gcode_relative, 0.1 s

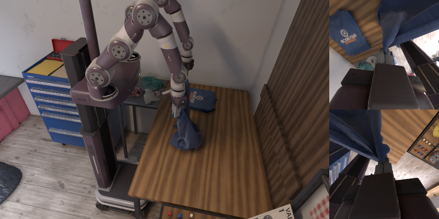R 400 -141 1194, 0 0 -100, 62 -78 0, 6. L 397 208 1193, -1 0 -100, -62 -79 0, 5. Base. Camera 476 -926 1865, -13 76 -64, 98 19 3

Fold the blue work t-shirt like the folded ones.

T1 G91 G1 X0.0 Y-2.5 Z0.1 A0.0 B0.0 C0.4 S6.3
T2 G91 G1 X0.1 Y2.4 Z0.0 A-0.2 B0.1 C-0.8 S6.5
